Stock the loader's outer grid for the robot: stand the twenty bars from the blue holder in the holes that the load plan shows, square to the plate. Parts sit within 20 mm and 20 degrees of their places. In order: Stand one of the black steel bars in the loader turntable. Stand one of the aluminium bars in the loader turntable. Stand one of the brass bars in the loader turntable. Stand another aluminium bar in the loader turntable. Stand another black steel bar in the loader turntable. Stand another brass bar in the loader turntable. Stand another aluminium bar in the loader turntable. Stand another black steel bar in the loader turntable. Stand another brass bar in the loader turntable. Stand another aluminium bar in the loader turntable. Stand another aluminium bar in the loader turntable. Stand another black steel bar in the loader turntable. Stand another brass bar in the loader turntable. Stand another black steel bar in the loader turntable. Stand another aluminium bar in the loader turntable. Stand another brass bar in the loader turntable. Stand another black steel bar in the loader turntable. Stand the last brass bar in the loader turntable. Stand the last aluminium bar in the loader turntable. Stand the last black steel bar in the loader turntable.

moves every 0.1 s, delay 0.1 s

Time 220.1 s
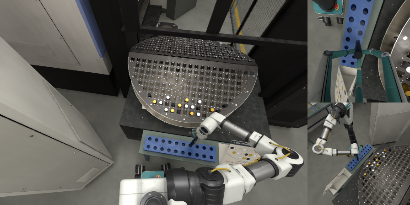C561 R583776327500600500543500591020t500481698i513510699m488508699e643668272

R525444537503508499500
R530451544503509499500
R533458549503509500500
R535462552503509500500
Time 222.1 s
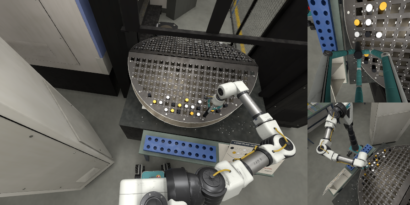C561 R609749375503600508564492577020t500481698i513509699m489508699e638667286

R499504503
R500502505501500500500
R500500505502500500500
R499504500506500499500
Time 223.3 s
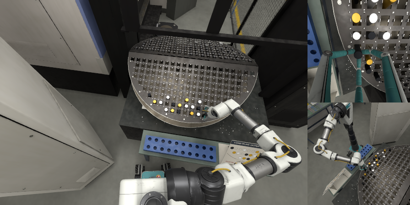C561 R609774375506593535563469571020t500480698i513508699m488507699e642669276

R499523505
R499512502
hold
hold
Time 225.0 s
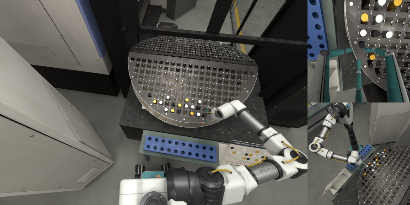C561 R611764365504596528557475578044t500470699i524514699m476514699e645663269

R516464444483489501500
R515467445484489501500
R513471451486491501500
R510476459488493501500
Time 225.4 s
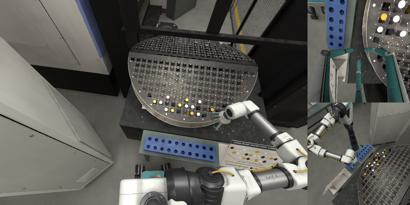C561 R616753347501599511547490587043t500472699i524514700m476514699e647654260

R506484473492495500500
hold
R501496494
R500498497499500500500
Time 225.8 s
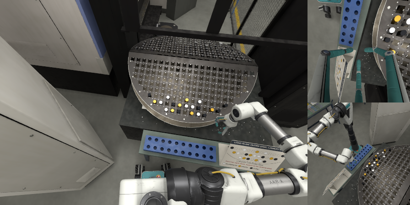C561 R619747336500600501541499591043t500472699i524514700m476514699e647649255

hold
hold
hold
hold
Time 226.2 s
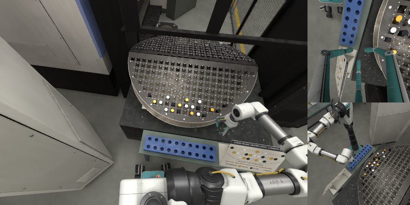C561 R619747335500600500541500591043t500472699i524514700m476514699e647649254

hold
hold
hold
hold
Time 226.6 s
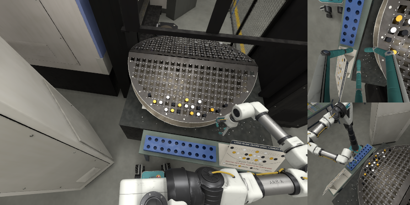C561 R619747335500600500541500591043t500472699i524514700m476514699e647649254

hold
hold
hold
hold
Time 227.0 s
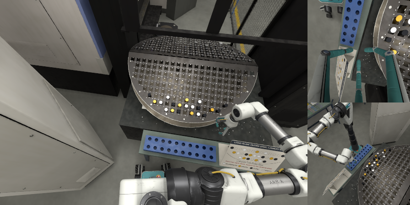C561 R619747335500600500541500591043t500472699i524514700m476514699e647649254

done
